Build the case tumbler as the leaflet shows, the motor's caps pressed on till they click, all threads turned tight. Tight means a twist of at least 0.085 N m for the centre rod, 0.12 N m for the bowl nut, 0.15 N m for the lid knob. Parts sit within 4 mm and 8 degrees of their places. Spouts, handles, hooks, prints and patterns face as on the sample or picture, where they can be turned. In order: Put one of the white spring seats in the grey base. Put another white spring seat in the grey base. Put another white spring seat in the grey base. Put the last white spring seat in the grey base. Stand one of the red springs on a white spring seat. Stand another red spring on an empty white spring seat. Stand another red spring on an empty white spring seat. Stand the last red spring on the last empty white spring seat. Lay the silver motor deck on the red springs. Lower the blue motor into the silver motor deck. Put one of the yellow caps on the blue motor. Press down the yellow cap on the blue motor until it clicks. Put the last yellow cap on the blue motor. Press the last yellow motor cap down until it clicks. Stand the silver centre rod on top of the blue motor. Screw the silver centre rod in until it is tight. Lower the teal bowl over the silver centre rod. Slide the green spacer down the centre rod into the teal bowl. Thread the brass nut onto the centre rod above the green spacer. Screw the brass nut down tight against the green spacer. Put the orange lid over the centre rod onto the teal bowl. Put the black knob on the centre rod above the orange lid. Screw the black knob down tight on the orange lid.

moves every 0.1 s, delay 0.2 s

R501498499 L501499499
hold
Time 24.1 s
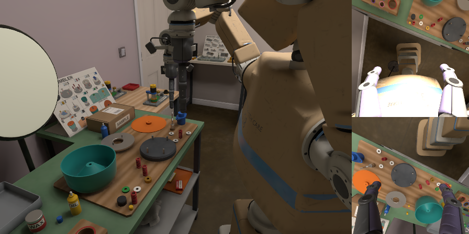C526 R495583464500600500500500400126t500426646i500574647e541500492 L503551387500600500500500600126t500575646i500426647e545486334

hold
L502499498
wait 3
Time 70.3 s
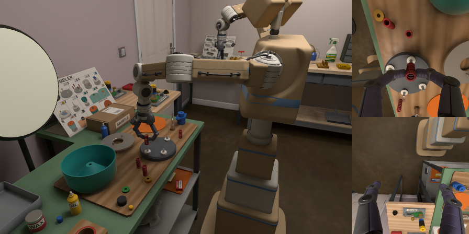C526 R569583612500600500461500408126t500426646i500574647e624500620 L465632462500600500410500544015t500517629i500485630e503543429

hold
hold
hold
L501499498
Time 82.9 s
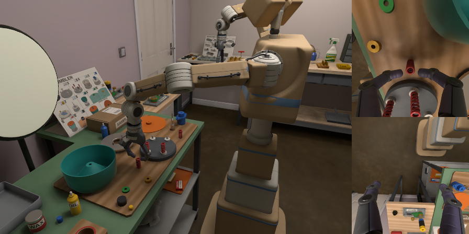C526 R569583612500600500461500408126t500426646i500574647e623500620 L457648445500600500413501550028t500523630i500478630e503553428

L502504499
Li500504500
L501498500500501500500t500497500i500504500
Li500504500
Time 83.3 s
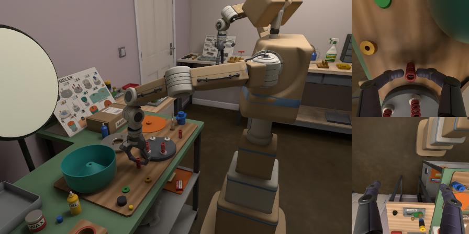C526 R569583612500600500461500408126t500426646i500574647e624500620 L457651444500600500413500550021t500518630i500481630e503555429

Lt500498500i500504500
Lt500501499i500501499
Lt500499499i500504498
L502497500t500497497i500507496
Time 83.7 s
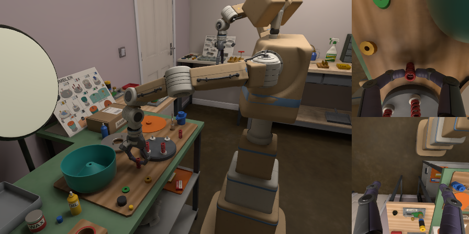C526 R569583612500600500461500408126t500426646i500574647e624500620 L457651445500600500414500551018t500517630i500483631e503555429

L503492500t500496498
L505485501t500495498i500507497
L513476504
L521468509500499500500e502475482
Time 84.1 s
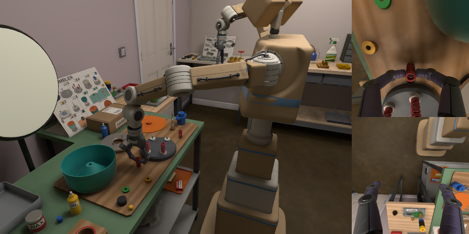C526 R569583612500600500461500408126t500426646i500574647e624500620 L458648445500600500414500551016t500517629i500485629e503553427

L527464512500498500500t500495498
L531465514500497500500
L533468515500497500500
L533472515500497499500e505483491
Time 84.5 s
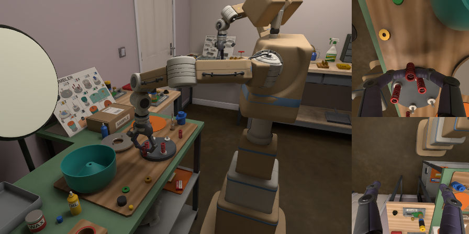C526 R569583612500600500461500408126t500426646i500574647e623500621 L468634450499600500413499548015t500517629i500485630e506542418

L529478514e503483498
L525484512500498499500e502486501
L519490509500498499500e501491502
L513494505e500495503
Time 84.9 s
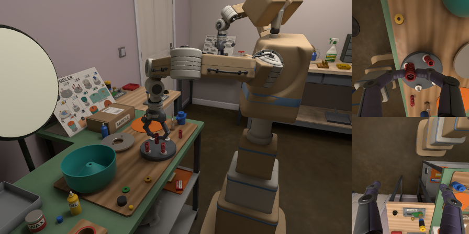C526 R569583612500600500461500408126t500426646i500574647e623499621 L480625456499600500411499545015t500517629i500485630e508535414

Le500496502
hold
L502499500500500499500
hold
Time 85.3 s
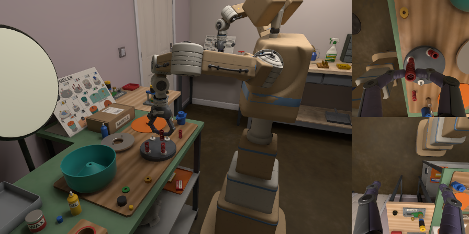C526 R569583612500600500461500408126t500426646i500574647e623500621 L483624457499600500410500545015t500517629i500485630e508534414

hold
B500500499
B499503492
B496510480
B494517465
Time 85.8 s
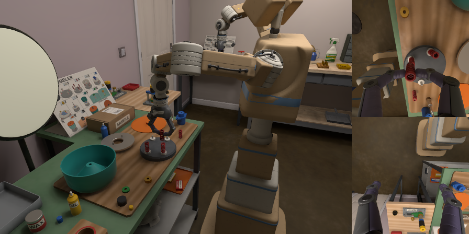C526 R570583612500600500461500408126t500426646i500574647e624500620 L483624458500600500411500545015t500517629i500485630e507534415

B492522453
L500499497 B490527443
B489531435
B489533430
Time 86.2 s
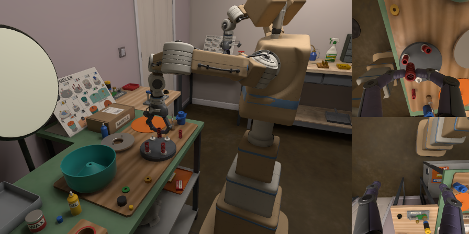C526 R583583607500600500450500413126t500426646i500574647e640500607 L478624464500600500416500555015t500517629i500485630e496534419

B489535427
B489534428
B489531434
B490527442
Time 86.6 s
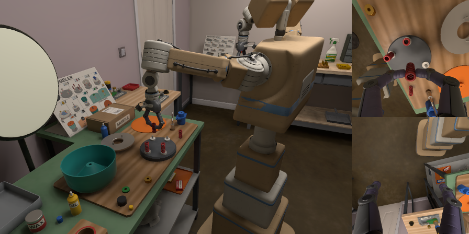C526 R604583595500600500433500426126t500426646i500574647e660500582 L471623477500600499430500572015t500517629i500485630e479534431

B492524451
B494517465
B496510479
hold
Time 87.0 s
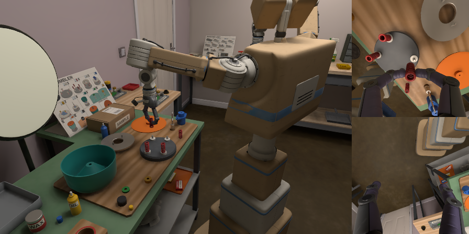C526 R618583582500600500421500438126t500426646i500574647e670500563 L468624488500600500443500582015t500517629i500485630e469534440

hold
hold
hold
hold
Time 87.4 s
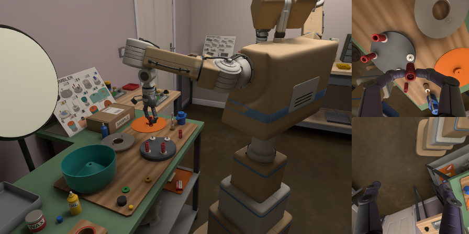C526 R620583581500600500420500440126t500426646i500574647e671500561 L468624490500600499445500583015t500517629i500485630e468534440

L501504498
L501511499
L501517499
L501519500501500500500
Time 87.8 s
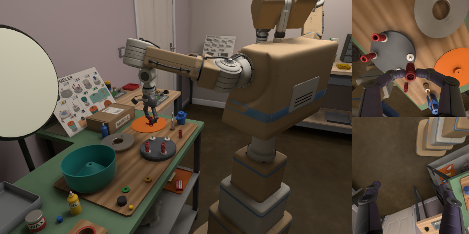C526 R620583581500600500420500440126t500426646i500574647e671500561 L468625490500600499445500583015t500517629i500485630e468535441

L502516499
L501511499
L501504499
L501500499
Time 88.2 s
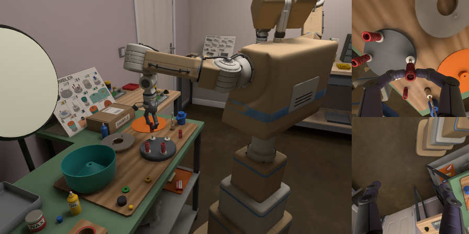C526 R620583581500600500420500440126t500426646i500574647e671500561 L468633490500600500445500583015t500517629i500485630e468539442

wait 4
L500498499
hold
hold
hold
L501503499
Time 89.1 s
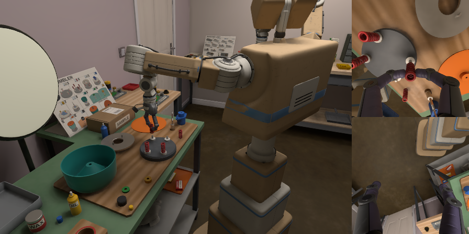C526 R620583581500600500420500440126t500426646i500574647e671500561 L468634490500600500445500583015t500517629i500485630e468539442

L501507499
L500508499
L500507499
L501508499
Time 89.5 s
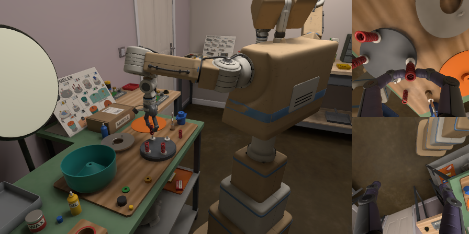C526 R620583581500600500420500440126t500426646i500574647e671500561 L468637490500600500445500583015t500517629i500485630e468541442

L502510499
L501508499
L500504499
L501501500
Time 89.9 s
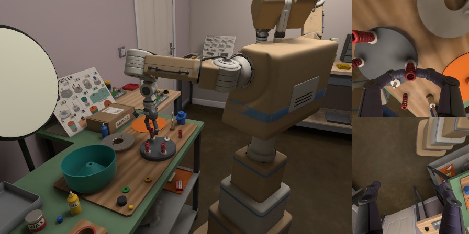C526 R620583581500600500420500440126t500426646i500574647e671500561 L468641490500600500445500583015t500517629i500485630e468543443

L501500499
L501499499
hold
Lt500497499i500506498
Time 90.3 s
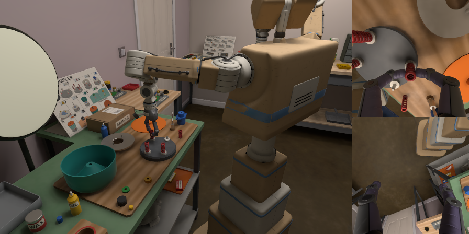C526 R620583581500600500420500440126t500426646i500574647e671500561 L468642490500600500445500583015t500517629i500485630e467544443

Lt500499499i500502499
Lt500501500i500499500
Lt500503500i500497500
L501497499t500505501i500495500
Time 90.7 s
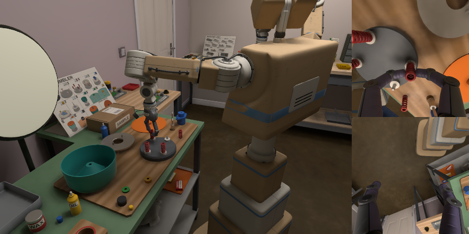C526 R620583581500600500420500440126t500426646i500574647e671500561 L468642490500600500445500583017t500517629i500484630e467544443

L501491499t500504500
L503484500
L513482505500499500500i500498500
L525484510500498500500t500501500
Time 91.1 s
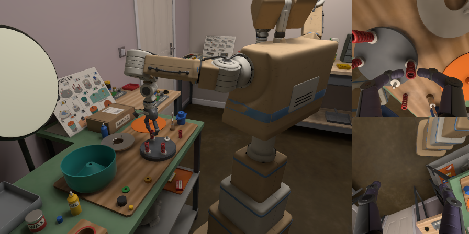C526 R620583581500600500420500440126t500426646i500574647e671500561 L468638490500600500445500583026t500522630i500479630e467542442

L537493515500497500500
L545504518499496500500e510502533
L547510520499495500500e512505537
L546511519500496500500e514509536
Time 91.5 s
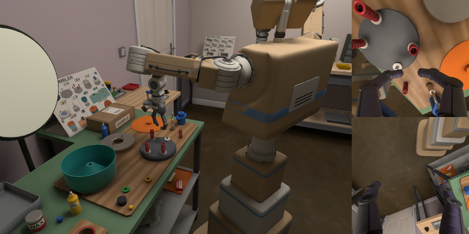C526 R620583581500600500420500440126t500426646i500574647e671499561 L483636496500600500441500581028t500523630i500478630e470541451

L540509515501497500500e513509529
L532507512501497499500
L523505508500498499500
L513502505500499500500
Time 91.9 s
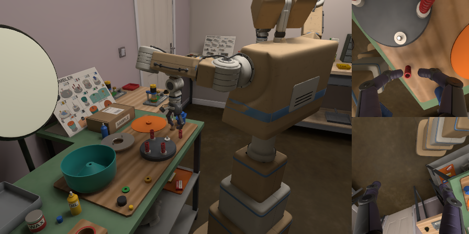C526 R620583581500600500420500440126t500426646i500574647e671500561 L500640504500600500437500577028t500523630i500478630e476544464

hold
L502499499
L500499498
hold
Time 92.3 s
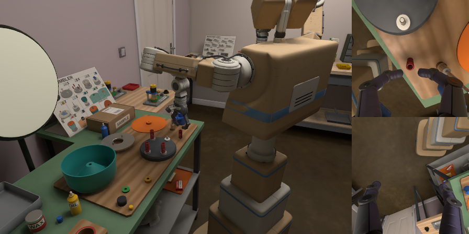C526 R620583581500600500420500440126t500426646i500574647e671500561 L504641505500600500436500577028t500523630i500478630e478545467

hold
hold
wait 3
L500506498
L500513499
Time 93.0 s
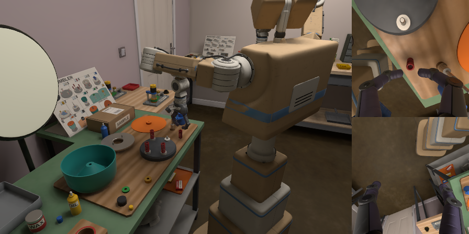C526 R620583581500600500420500440126t500426646i500574647e671500561 L503641505500600500436500577028t500523630i500478630e477545467

L500517499
L500517499
L500514498
L500508498t500494500i500504500
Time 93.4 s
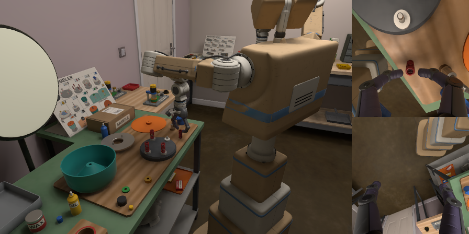C526 R620583581500600500420500440126t500426646i500574647e671500561 L503648505500600500436500577028t500523630i500478630e478550468

L500503499
Li500504500
Lt500497500i500504500
Li500504500
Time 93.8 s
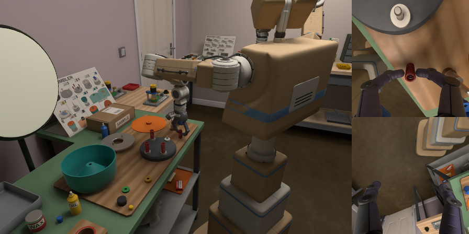C526 R620583581500600500420500440126t500426646i500574647e671500561 L503651505500600500436500577019t500517630i500482630e478552468

Lt500502500i500501500
Lt500500499i500504498
Lt500498497i500506496
L500498499500501500500t500496497
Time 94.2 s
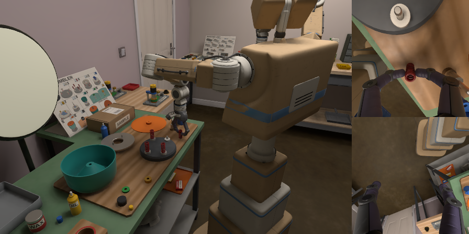C526 R620583581500600500420500440126t500426646i500574647e671500561 L503651505500600500436500577018t500518630i500483630e478552468

L499492498t500495498i500507497
L497485496500499500500i500506498
L490477488501495500500
L482471480500492500500i500507498
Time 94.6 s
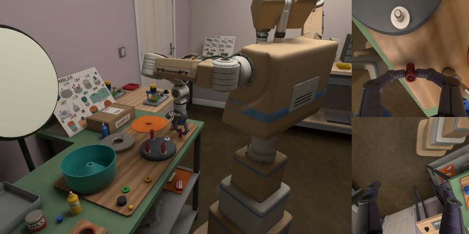C526 R620583581500600500420500440126t500426646i500574647e671500561 L503648505500600500436500577016t500517629i500485629e477550467

L477470474500490500500
L475474472500489499500
L477483475500490499500e489488468
L480490478499491500500
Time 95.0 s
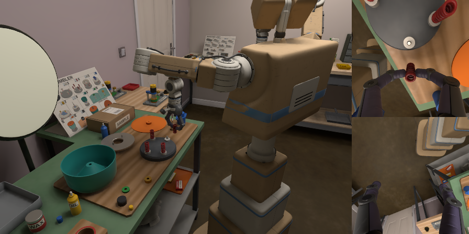C526 R620583581500600500420500440126t500426646i500574647e671500561 L494636495500600501426499567015t500517629i500485630e470543453

L486494484499493500500
L492497490499496500500
L496499495
hold
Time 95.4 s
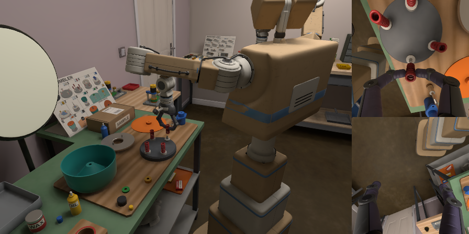C526 R620583581500600500420500440126t500426646i500574647e671500561 L487634488501600500419500559015t500517629i500485630e468541444

hold
hold
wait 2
L501498500
hold
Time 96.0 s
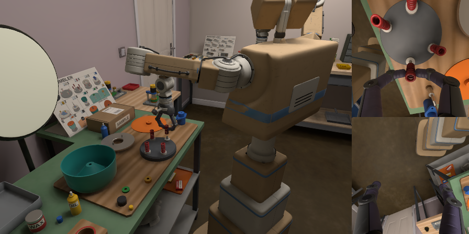C526 R620583581500600500420500440126t500426646i500574647e671500561 L486634488500600500419500559015t500517629i500485630e468541444

hold
hold
L501503498
L501507498
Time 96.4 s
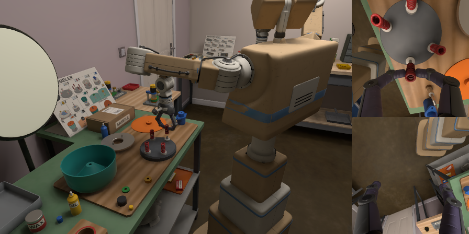C526 R620583581500600500420500440126t500426646i500574647e671500561 L487634488500600500419500559015t500517629i500485630e468541444

L501508498501500500500
L501507499
L500508499t500495498i500508496
L500510499
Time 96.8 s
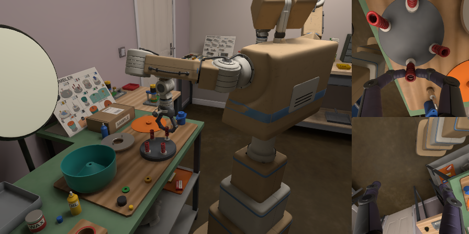C526 R620583581500600500420500440126t500426646i500574647e671500561 L487638488500600500419500559015t500517629i500485630e468543444

L501508499
L501504499
L501502499
hold
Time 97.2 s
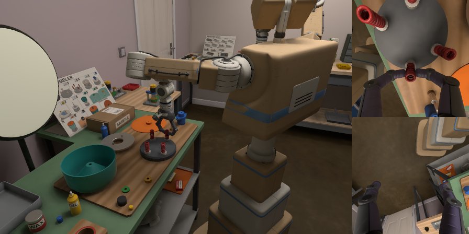C526 R620583581500600500420500440126t500426646i500574647e671500561 L487641488500600500419500559015t500516629i500485630e468545445

hold
hold
Lt500498501i500506499
Lt500508509i500493510
Lt500531519i500468519
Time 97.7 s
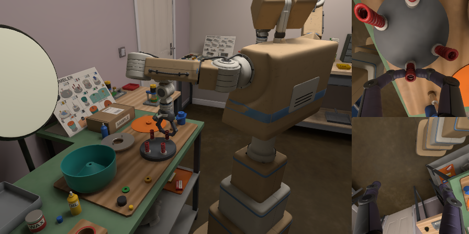C526 R620583581500600500420500440126t500426646i500574647e671500561 L487642488500600500419500559015t500517629i500485630e468546445

Lt500549516i500452517
Lt500547507i500453507
Lt500527499i500471499
Lt500513497i500483497
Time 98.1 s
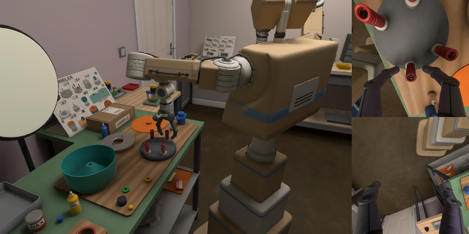C526 R620583581500600500420500440126t500426646i500574647e671500561 L487642488500600500419500559087t500554649i500450650e468546445

hold
hold
Lt500502500
L500494499t500488500i500512500
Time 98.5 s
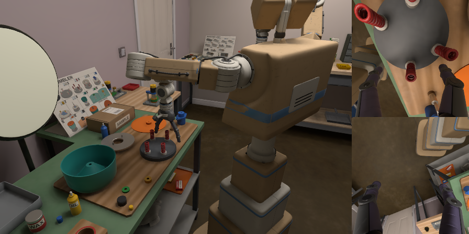C526 R620583581500600500420500440126t500426646i500574647e671500561 L487642488500600500419500559126t500574646i500426647e468546445

L500486499t500487500
L496478499500498500500i500510499
L490473500500496500500t500493499i500509499
L485475500500495500500t500494500i500511500
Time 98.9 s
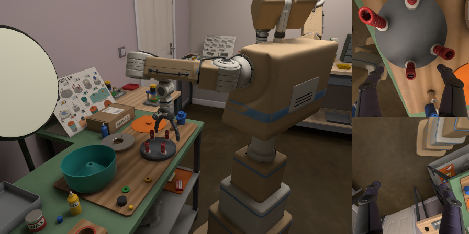C526 R620583581500600500420500440126t500426646i500574647e671500561 L486638488500600500419500559110t500563647i500437647e468543443

L482483500500494500500t500494500i500512500
L481490500500493500500t500494500i500512500
L480494500500493501500t500493500i500511500
L480497500500493501500t500493500i500505500e501496501
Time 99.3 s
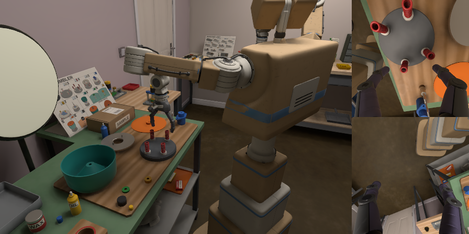C526 R620583581500600500420500440126t500426646i500574647e671500561 L479629488500600501415500552091t500556646i500449647e467539440

L481498500500493500500t500493500i500505500
L480498500500492500500t500492500
L480499500500492500500t500502500i500504500
L481499500500493500500t500499500i500510499
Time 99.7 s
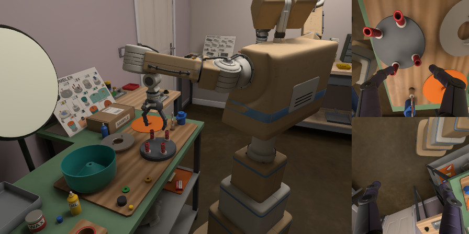C526 R620583581500600500420500440126t500426646i500574647e671500561 L470628489500600501409500542074t500547646i500456647e467538439

L481499500500493501500t500498500i500501500
L480499500500493501500
L481499500500493501500t500501500i500497500
L481499500500493501500t500498500i500497500
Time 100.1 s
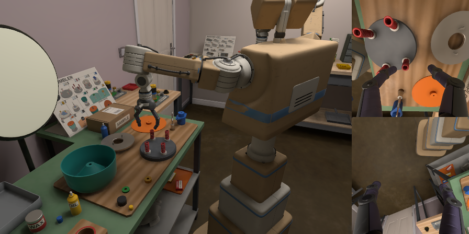C526 R620583581500600500420500440126t500426646i500574647e671500561 L461629489500600500405500532066t500545646i500462646e467539439

L481501500500493500500
L481503501500493500500i500499500
L481505501500493501500
L481507500500493501500
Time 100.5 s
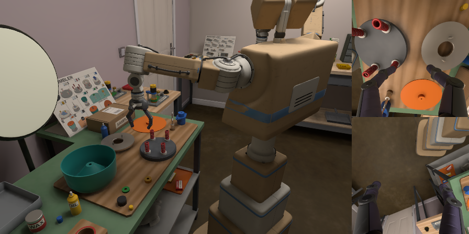C526 R620583581500600500420500440126t500426646i500574647e671500561 L453629489501600500402501521067t500543646i500459647e468540442

L481509500500493501500
L481512500501493501500
L482515500501493500500
L484514500500495500500
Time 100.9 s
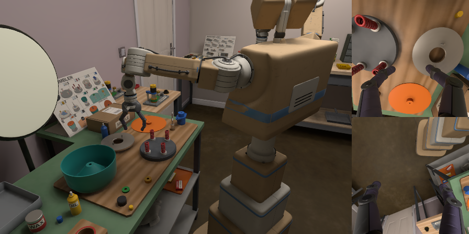C526 R620583581500600500420500440126t500426646i500574647e671500561 L444633490500600500401500511067t500542646i500459647e468544447

L489511500500496501500
L495506500
L499502499
hold
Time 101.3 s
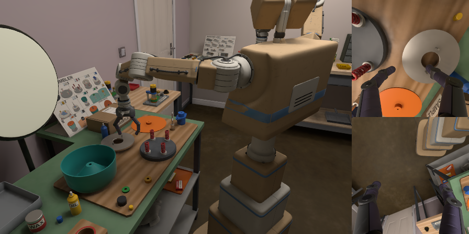C526 R620583581500600500420500440126t500426646i500574647e671500561 L437640490500600500400500503067t500542646i500459647e470548451

hold
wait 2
L502498499
hold
L502498499
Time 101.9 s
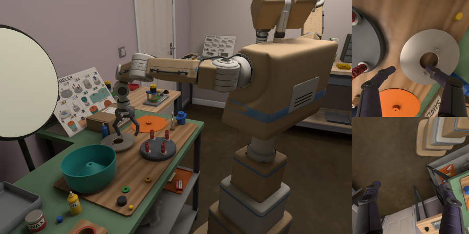C526 R620583581500600500420500440126t500426646i500574647e671500561 L437640490500600500400500503067t500542646i500459647e470548451

hold
hold
L501506499
L502514499
L502520499
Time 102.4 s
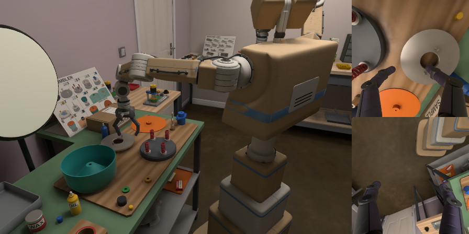C526 R620583581500600500420500440126t500426646i500574647e671500561 L437640491500600501400500503067t500542646i500459647e470549452

L501521499
L501516499500500500500
L502510499
hold
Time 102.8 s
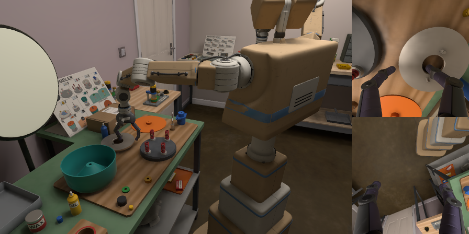C526 R620583581500600500420500440126t500426646i500574647e671500561 L437649490500600500400500503067t500542646i500459647e471555454

hold
L501498498
Lt500495500i500505500
hold
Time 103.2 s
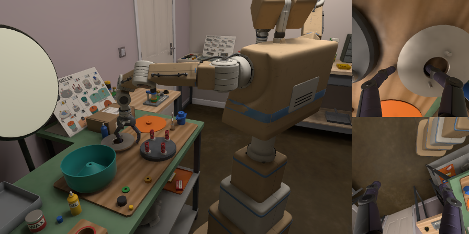C526 R620583581500600500420500440126t500426646i500574647e671500561 L437651491500600500400500503067t500542646i500459647e471556454

Lt500495500i500505500
Lt500495500i500505500
Lt500495500i500505500
Lt500495500i500505500
